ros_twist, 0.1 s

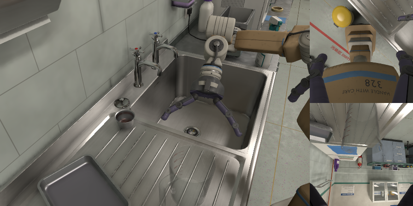R 430 -212 1084, 46 63 -62, -81 59 0, 126, tips 0 -101 127, 0 102 129. L 283 -24 1244, 0 0 -100, 0 -100 0, 126, tips 0 75 146, 0 -74 147. Camera 689 201 1560, -24 -74 -63, -95 31 -1

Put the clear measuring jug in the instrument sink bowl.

right_twist: {linear: {x: -0.001, y: -0.005, z: -0.023}, angular: {x: 0.00, y: 0.00, z: 0.00}}
right_gripper: {position: 0.126}
right_thumb: {thumb_x: 0.000, thumb_y: 0.000, thumb_z: 0.000}
right_index: {index_x: 0.000, index_y: 0.000, index_z: 0.000}
left_twist: {linear: {x: 0.004, y: -0.003, z: -0.010}, angular: {x: 0.00, y: 0.00, z: 0.00}}
left_gripper: {position: 0.126}
left_thumb: {thumb_x: 0.000, thumb_y: 0.000, thumb_z: 0.000}
left_index: {index_x: 0.000, index_y: 0.000, index_z: 0.000}
